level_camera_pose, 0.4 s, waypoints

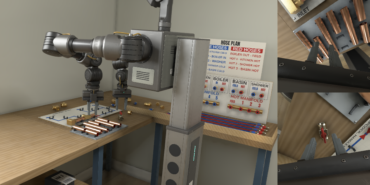R -78 478 1770, 0 100 0, -96 0 -27, 42. L -223 449 1531, 0 100 0, 96 0 26, 26. Base. Camera 542, 1 20 98, 100 -7 0
R481620693500600500404500473042 L444612633500600500596500526026 B500500500

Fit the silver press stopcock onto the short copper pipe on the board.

R481635693 L444612633501600500596499527026
